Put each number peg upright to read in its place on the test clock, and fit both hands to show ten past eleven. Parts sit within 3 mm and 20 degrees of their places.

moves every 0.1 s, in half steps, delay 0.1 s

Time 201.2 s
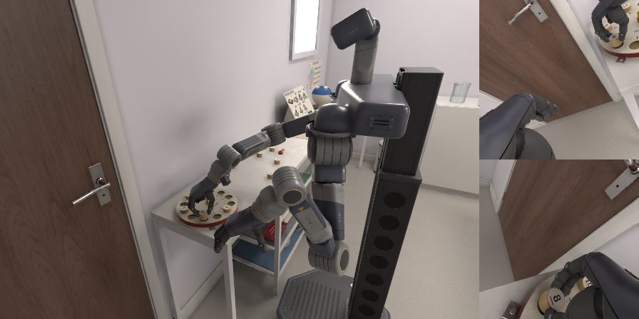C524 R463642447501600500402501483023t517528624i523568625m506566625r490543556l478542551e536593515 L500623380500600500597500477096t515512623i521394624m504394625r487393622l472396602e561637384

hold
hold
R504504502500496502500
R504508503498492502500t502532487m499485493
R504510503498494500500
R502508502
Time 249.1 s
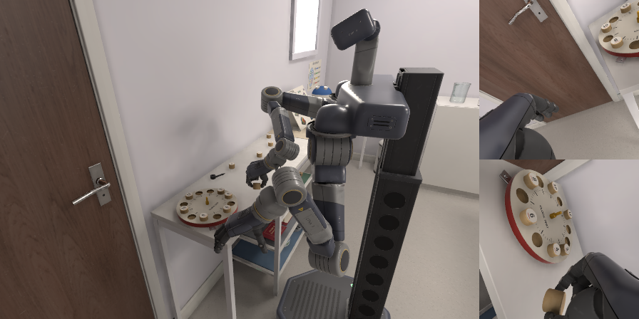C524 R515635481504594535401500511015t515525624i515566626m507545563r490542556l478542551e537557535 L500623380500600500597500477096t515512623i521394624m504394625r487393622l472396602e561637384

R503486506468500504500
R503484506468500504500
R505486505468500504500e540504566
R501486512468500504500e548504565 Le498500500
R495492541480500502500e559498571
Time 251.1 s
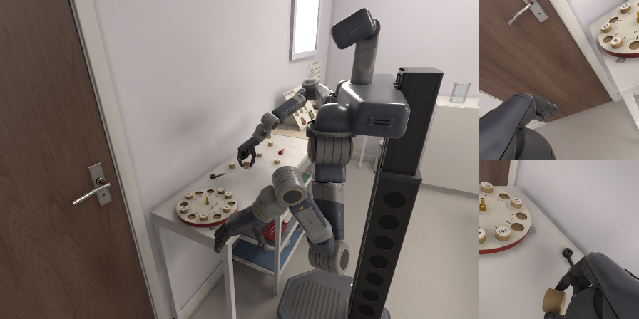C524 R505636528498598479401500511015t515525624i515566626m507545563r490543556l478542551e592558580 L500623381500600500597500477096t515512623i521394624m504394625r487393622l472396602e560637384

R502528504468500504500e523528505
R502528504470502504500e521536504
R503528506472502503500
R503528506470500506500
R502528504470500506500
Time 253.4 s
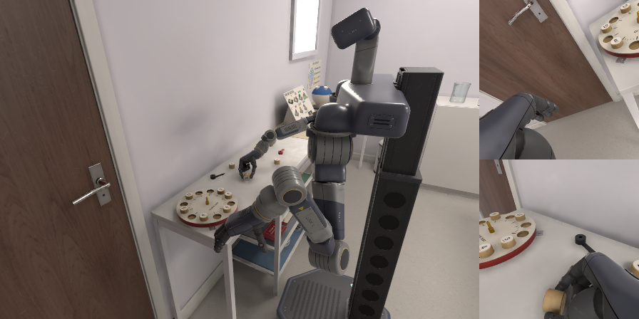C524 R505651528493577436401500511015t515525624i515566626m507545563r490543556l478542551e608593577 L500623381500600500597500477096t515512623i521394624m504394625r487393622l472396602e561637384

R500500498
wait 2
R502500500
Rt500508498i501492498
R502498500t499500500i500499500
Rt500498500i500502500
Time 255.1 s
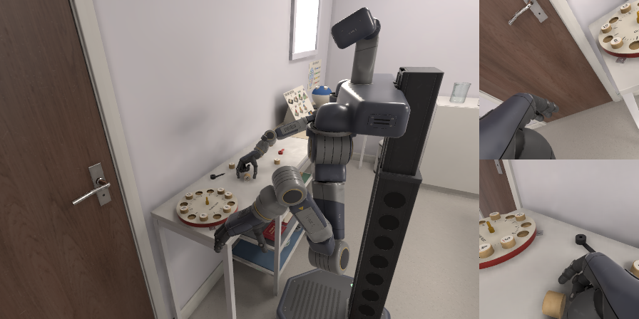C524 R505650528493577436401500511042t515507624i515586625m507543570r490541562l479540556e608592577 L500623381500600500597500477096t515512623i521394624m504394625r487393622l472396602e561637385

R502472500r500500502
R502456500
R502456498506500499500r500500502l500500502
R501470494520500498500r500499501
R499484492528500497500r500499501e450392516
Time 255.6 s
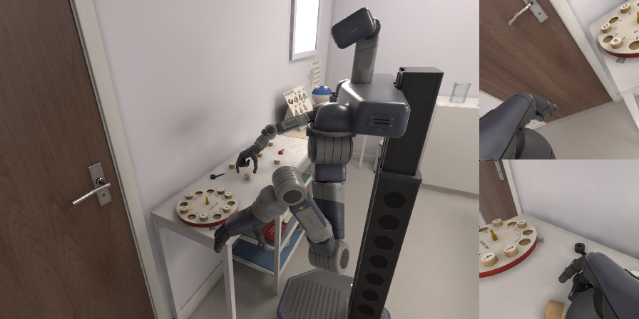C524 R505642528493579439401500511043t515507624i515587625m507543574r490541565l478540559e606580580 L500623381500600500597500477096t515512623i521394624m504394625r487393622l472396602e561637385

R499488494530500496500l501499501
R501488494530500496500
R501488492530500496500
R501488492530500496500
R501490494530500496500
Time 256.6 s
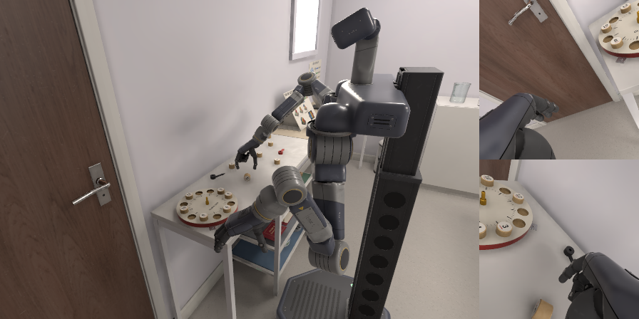C524 R505637528499599489401500511043t515507624i515587625m507543574r490540566l479539560e585550576 L500623381500600500597500477096t515512623i521394624m504394625r487393622l472396602e561637385

hold
R502498500
R502498502500500500500
hold
R502496500t500504500i500494500
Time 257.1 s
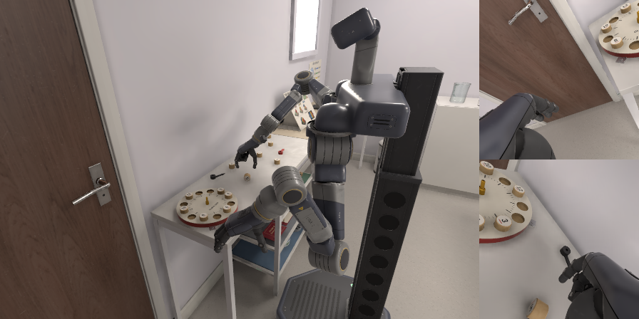C524 R505636527500600500401500511043t515507624i515587625m507543574r490540566l479539560e581548575 L500623381500600500597500477096t515512623i521394624m504394625r487393622l472396602e561637385

R502486498e506502503
R504484498508500499500t500504500e498504500
R503490496520500498500t500504500i500497500e475506491
R501496494530500496500t500504500
R501498494534500496500t500499500
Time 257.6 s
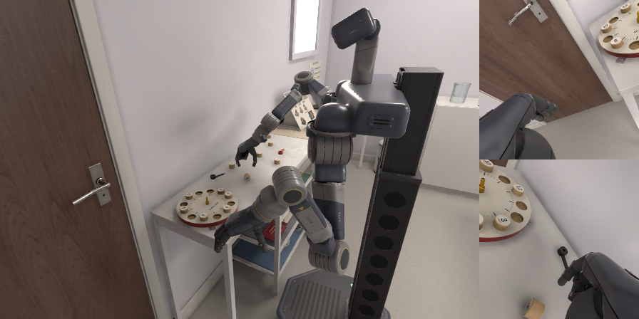C524 R505634527501600510401500511035t515512624i515581625m507543574r490540566l479539560e576549573 L500623381500600500597500477096t515512623i521394624m504394625r487393622l472396602e561637385

R501500494534500496500t501504500i501494500r500500499l500500499
R503500494532500498500t500502500i500499500r499500500l500501500
R503500494532500498500t501506500i501495500r500500499l500500499e440492457
R503500494534500496500t500501500i500502500r500500501l500500501
R501500494534500496500t500499500i500502500
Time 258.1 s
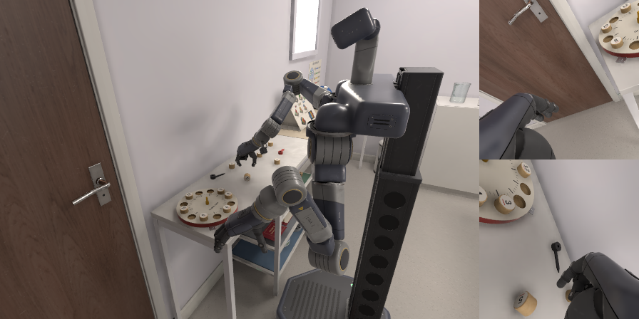C524 R505634527504593537401500511030t515515624i515577625m507543574r490540566l479539559e564547565 L500623381500600500597500477096t515512623i521394624m504394625r487393622l472396602e561637385

R502500496532500496500
R503502496532500496500
R503502496532500496500e451506447
R503502496534500496500l500500499
R503502496534500496500
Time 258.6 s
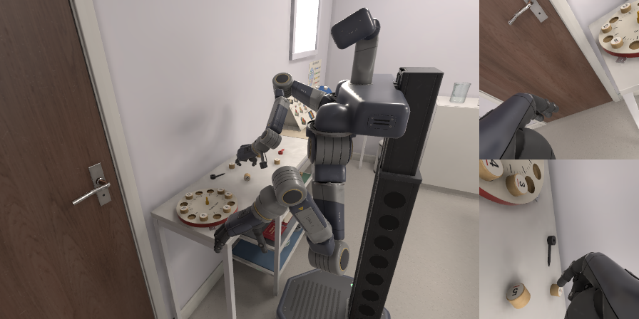C524 R505633527507575566401500511032t515514624i515579625m507543574r490540566l479539560e547548549 L500623380500600500597500477096t515512623i521394624m504394625r487393622l472396602e561637384

R503522496526500497500
R502556500e470546467
R502562502e482544484
R502534502e493526495
Re498504496
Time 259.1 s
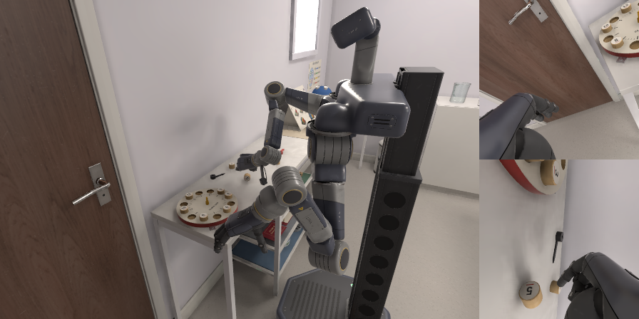C524 R506642526509564576401500511032t515514624i515579625m507543574r490540566l478539559e541556542 L500623380500600500597500477096t515512623i521394624m504394625r487393622l472396602e561637385

hold
hold
R504514502t500505500i500495500
R504526502e501536508
R502530500t500505500i500495500e504550514
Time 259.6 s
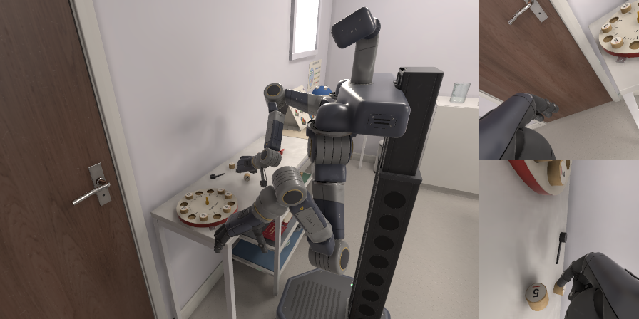C524 R506644526509564576401500511031t515515624i515578625m507543574r490540566l478539559e540558541 L500623380500600500597500477096t515512623i521394624m504394625r487393622l472396602e561637385

R502528502t500504500i500495500
R502518502t500504500i500495500
Rt500504500
R502502500t500504500i500496500
Rt500504500i500496500
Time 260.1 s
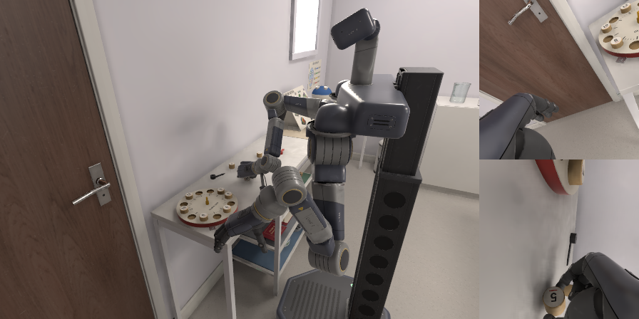C524 R506650526509564576401500511020t515522625i515570625m507543574r490540566l478539559e540565543 L500623380500600500597500477096t515512623i521394624m504394625r487393622l472396602e560637384

Rt500505500i500496500
Rt500501500i500499500
Rt500506499i501494499r500500499
R502494502t501511497i502489497m500500497r500500497l501501498
R502474502t501514496i502485496
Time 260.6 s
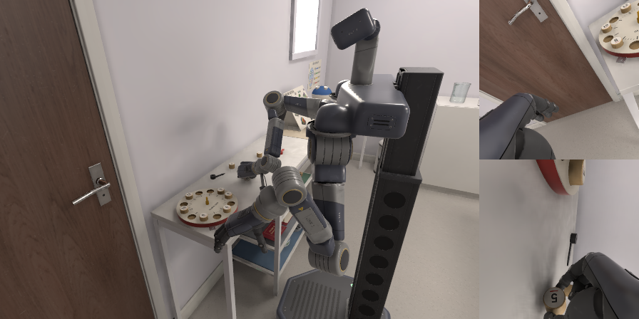C524 R506651526509564576401500511016t515524625i515569626m507543574r490540566l478539559e540566543 L500623380500600500597500477096t515512623i521394624m504394625r487393622l472396602e560637384

R502456502498500502500m500500497r500500497l501501497
R502462502486500504500t501515496i501485496m500500497r500500497
R502478504474500503500m500500497r500500497l500500498e531470543
R503486506468500502500t501514497m500500497r500500497l500500498e540472552
R502488504466500504500m500500497r500500497l500500498e545478553
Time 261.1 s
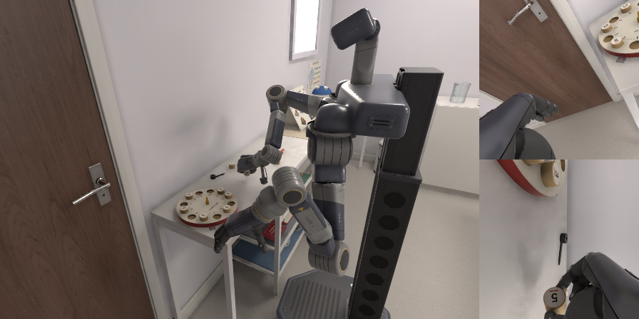C524 R506643527507572569401500511014t515526624i515567625m507543569r490540562l479540556e545559549 L500623380500600500597500477096t515512623i521394624m504394625r487393622l472396602e560637384

R502488504466500504500e548484551
R503488506468500504500m500500497r500501497l500501498e552486550
R503488506468500504500e554490546
R502488504466500504500e558492545
R503488506466500504500m500501498r500501499l500501498
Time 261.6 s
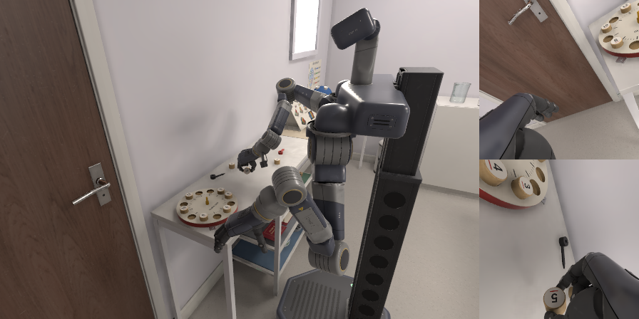C524 R506641527505590544401500511015t515525624i515567625m507543565r490541558l478541553e558554563 L500623380500600500597500477096t515512623i521394624m504394625r487393622l472396602e560637384

R503490506468500504500
R503490506468500504500
R503490506466500504500m500501499r499501499
R503490506466500504500e560502527
R503492506470500504500e551500520
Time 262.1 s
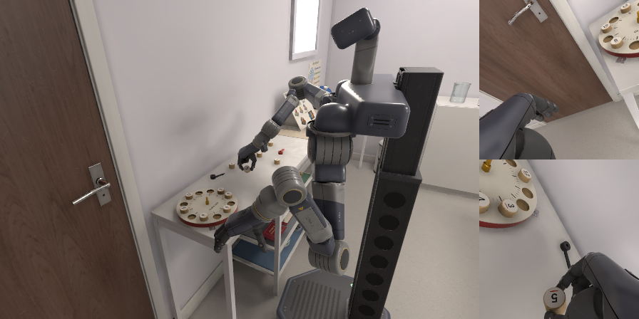C524 R506639527502599514401500511015t515525624i515567625m507545563r490542557l478542551e575555574 L500623381500600500597500477096t515512623i521394624m504394625r487393622l472396602e561637384

R503496508482500502500
R503502510492500501500
R503510508486500502500
R503516506476502503500
R503516506470502504500
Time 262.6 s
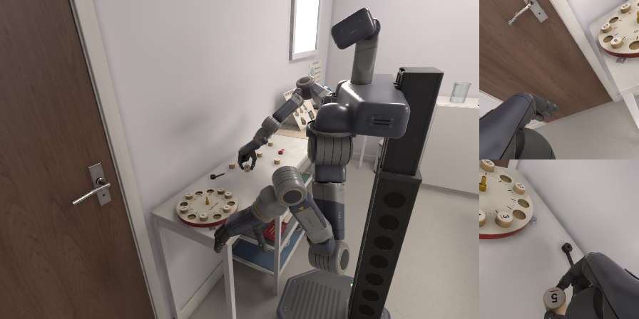C524 R506639528500600496401500511016t515525624i515567625m507545562r490542556l478542551e585556578 L500623380500600500597500477096t515512623i521394624m504394625r487393622l472396602e561637384

R503514506468500504500
R502516504470498504500e525502507
R502516504470500504500e510496501
R502516504470500504500e512504503
R503516506470500504500e527534507
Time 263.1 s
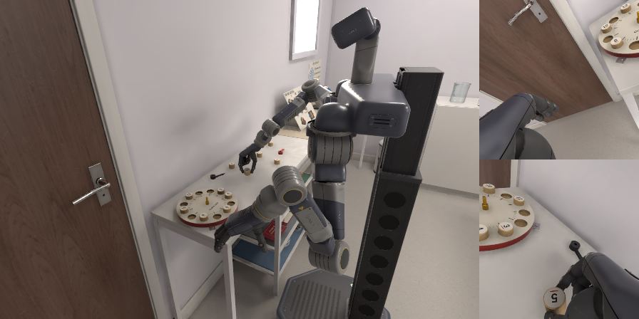C524 R506643528497595468401501511016t515525624i515567625m507545562r490542556l478542551e592559580 L500623381500600500597500477096t515512623i521394624m504394625r487393622l472396602e561637385

R503518506470502504500e545576509
R502518504470500504500e561612503
R502516502468500506500e561628489
R502514502470500506500
R502508500482498502500
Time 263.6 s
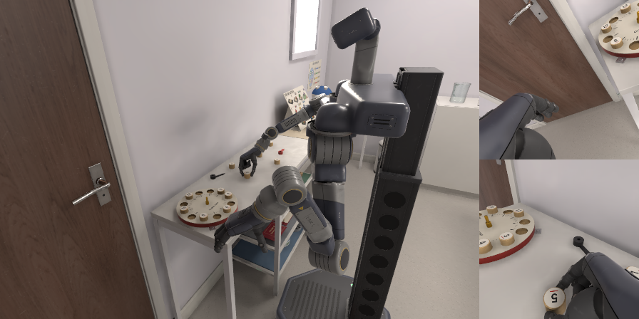C524 R506648529493581442401500512016t515525624i515567625m507545562r490542556l478542551e605581580 L500623381500600500597500477096t515512623i521394624m504394625r487393622l472396602e561637385

hold
hold
hold
hold
R502504500
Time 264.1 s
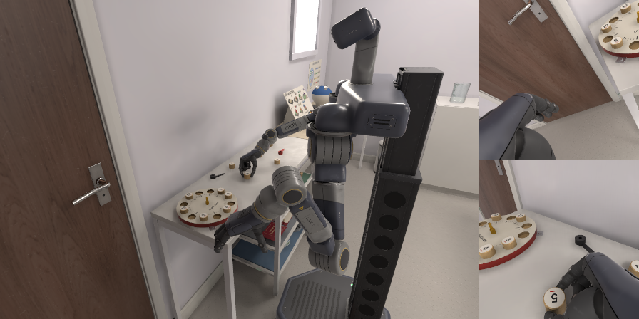C524 R506649529493576436401500511016t515525624i515567625m507545562r490542556l478542551e608589578 L500623381500600500597500477096t515512623i521394624m504394625r487393622l472396602e561637385

R502508500
R502508498
R500508498
R500508498
R502506500
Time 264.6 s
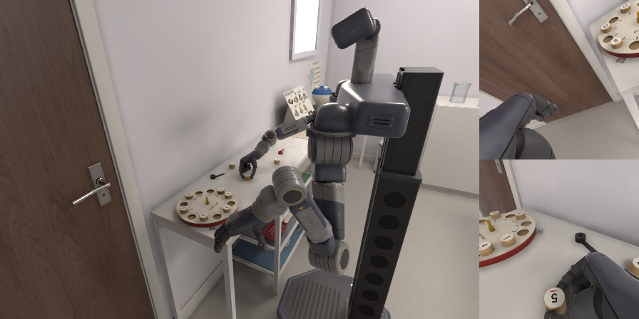C524 R506651529493576436401500511016t515525624i515567625m507545562r490542556l478542551e608591577 L500623381500600500597500477096t515512623i521394624m504394625r487393622l472396602e561637385

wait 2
R502502500t500511497i502489497r500501500
R502500500t500504499i501496499
Rt500499500i500501500r500499500
Rt500498500i500502500r500499500
Rt500498500i500502500
Ri500501500
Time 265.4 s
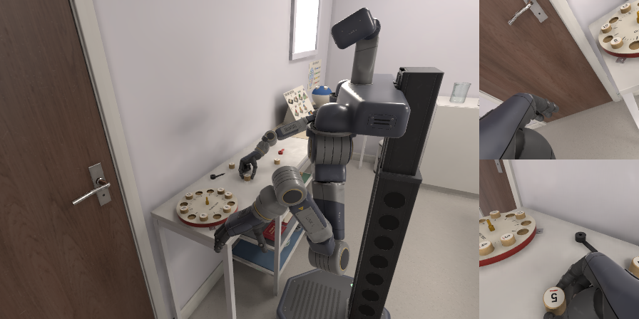C524 R506651529493576436401500511019t515523624i515569625m507545562r490542556l478542551e608591577 L500623381500600500597500477096t515512623i521394624m504394625r487393622l472396602e561637385

hold
Rm500499503r500499502l500499502
Ri500501500m500498507r500499504l500499503e507518493
Rm499499508l501498506e516544482
Rm499499507r500499506l500499504e519558474
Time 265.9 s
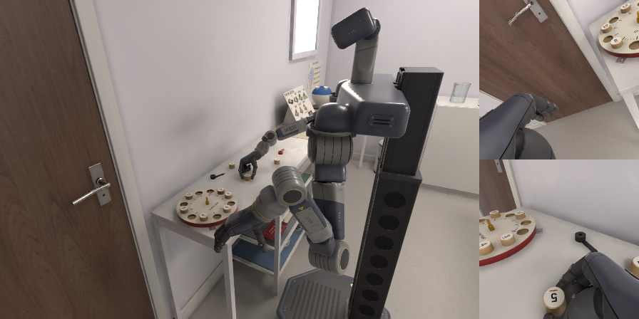C524 R506652529493576436401500511019t515523624i515570625m507543567r490541559l478541553e609593577 L500623381500600500597500477096t515512623i521394624m504394625r487393622l472396602e561637385

Rm500500505l500500503e517560470
Rr500500504l500500502e514560466
Rm500500502r500500502e511562460
Rt500495500i500505500m500501502r500500502l501500502e507558459
Rt500487500i500513500e504540469
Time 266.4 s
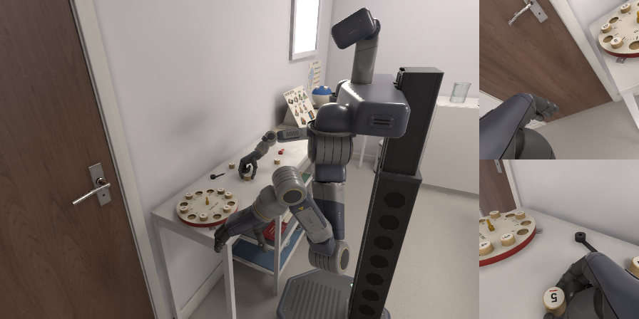C524 R506651529493576436401500511019t515523624i515571625m506543573r490540565l478540558e613609568 L500623381500600500597500477096t515512623i521394624m504394625r487393622l472396602e561637384

R502498500t500485500i500515500l501500501
R502496500l500499501e501508494
R502494498
R502488498
R502480500
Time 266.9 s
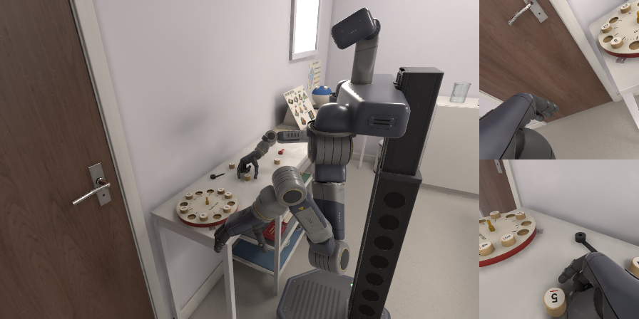C524 R506651529493576436401500511043t515507624i515586625m507544574r490540566l478539559e613615563 L500623381500600500597500477096t515512623i521394624m504394625r487393622l472396602e561637384

R502464500
R500450500502500500500
R500460496514500500500
R501478494524500499500
R501486494530500496500e483458528
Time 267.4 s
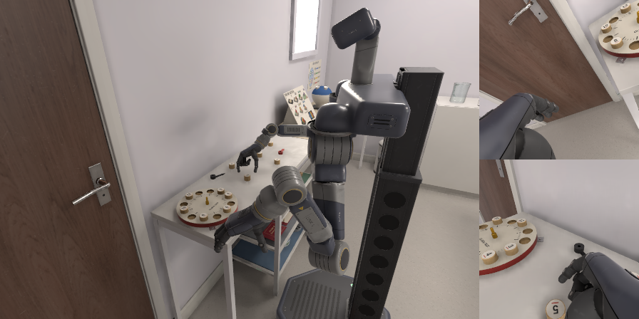C524 R506642528493581442401500511043t515507624i515586625m507544574r490540566l478539560e613611567 L500623381500600500597500477096t515512623i521394624m504394625r487393622l472396602e561637384

R501488494532500496500e477456529
R501488494530500496500e475464523
R501488494530500496500e472470517
R501488494530500496500e467470514
R501490494530500496500e463472512
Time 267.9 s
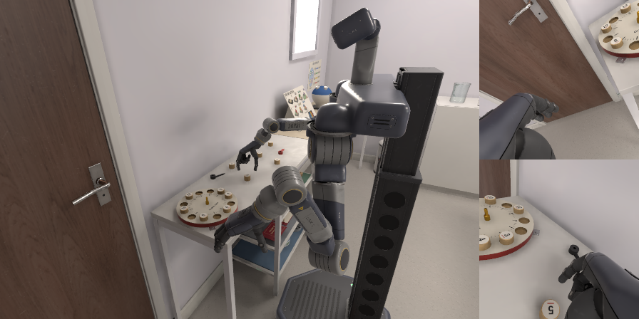C524 R506639528496594467401500511043t515507624i515586625m507544574r490540566l478539560e607601573 L500623381500600500597500477096t515512623i521394624m504394625r487393622l472396602e561637384

R501490494530500496500e461472511
R501488492530500496500
R501488494530500496500
R501490494530500496500
R502494496518500500500
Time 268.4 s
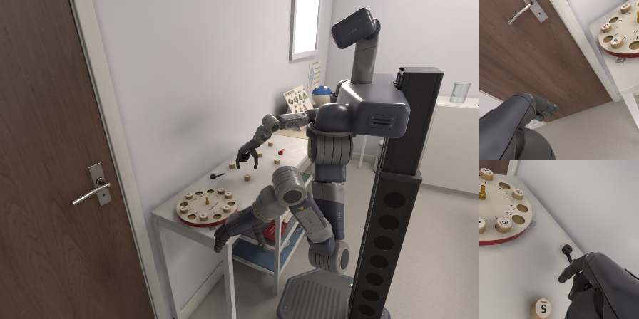C524 R506637528500600495401500511043t515507624i515586625m507544574r490540566l478539560e596593576 L500623381500600500597500477096t515512623i521394624m504394625r487393622l472396602e561637385

hold
R502500502500500500500
hold
hold
Rt500498501i501503501m499499504
Rt500492501i503510501m499503522
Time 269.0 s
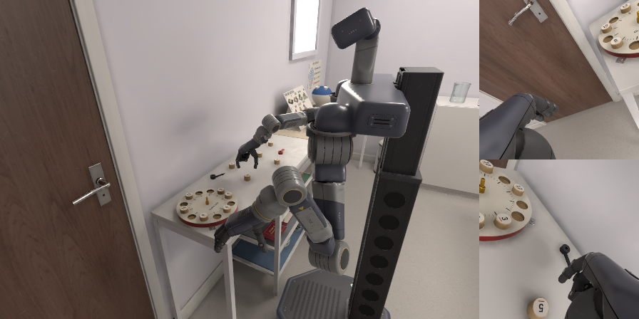C524 R506636528500600500401500511043t515507624i515586625m507544574r490540566l478539560e593592576 L500623381500600500597500477096t515512623i521394624m504394625r487393622l472396602e561637385

Rt500486500i506512500m498526543
Rt500484498i506512499m500552545
Rt500488498i506510498m499557529
Rm502537508
R502498498m501519500
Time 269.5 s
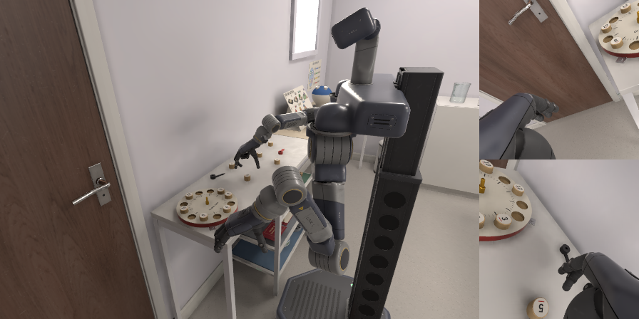C524 R506636528500600500401500511095t515489623i523603625m505595626r490540566l478539560e593592576 L500623381500600500597500477096t515512623i521394624m504394625r487393622l472396602e561637385

hold
R502500500t500504501i500493501m501495500
R502508500500498500500t500512501i500485501m501488500
R502516500500494500500t500516501i500486501
R502522502500492500500t500513500i500489500m500488500
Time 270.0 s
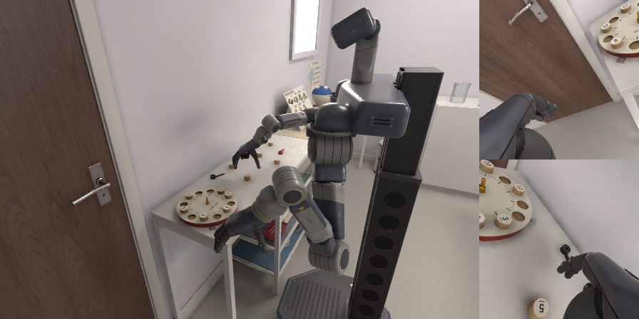C524 R506637527500600500401500511091t515492624i524598626m506599625r490540566l478539560e593592576 L500623381500600500597500477096t515512623i521394624m504394625r487393622l472396602e561637385

R502524502500490500500t500512500i500489500m500488500
R502514502500488500500t500514500i500489500m500488500
R502504502500490500500t500507500i500491500m500489500
Rt500505500m500495500
Rt500503500m500496500
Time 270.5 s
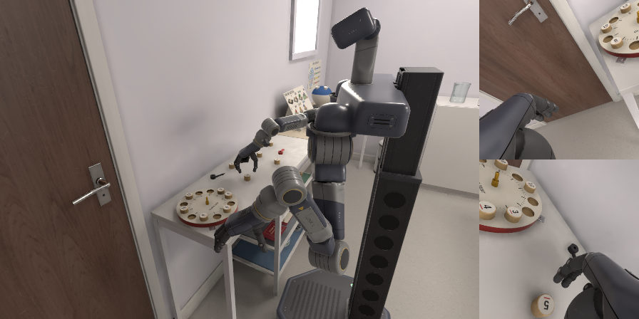C524 R506641528500600500400500501052t515513624i524580626m507581625r490540566l478539560e595593576 L500623381500600500597500477096t515512623i521394624m504394625r487393622l472396602e561637385

Ri500498500
Rt500502500i500499500
R502500498t500504499i500496499m500497499
R502512498500498500500t500503500i500496500m500496500e498500500
R502526498t500504500i500495500m500495500e502508498
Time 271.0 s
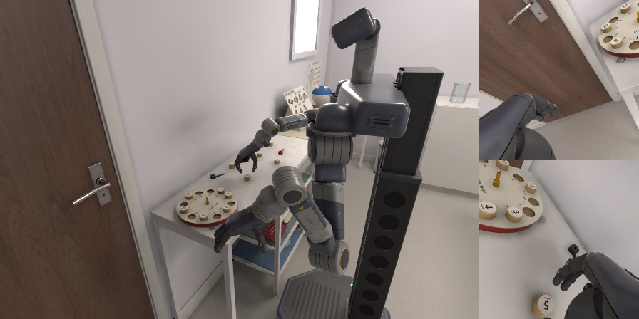C524 R506642528500600500400500501043t515517624i524575625m507576625r490540566l478539560e595593576 L500623381500600500597500477096t515512623i521394624m504394625r487393622l472396602e561637385

R500532500t500504500i500496500m500496500e501514494
R502528500t500504500i500495500m500495500
R502518500t500504500i500495500m500495500
Rt500503500i500495500m500495500
R502502500t500503500i500495500m500495500
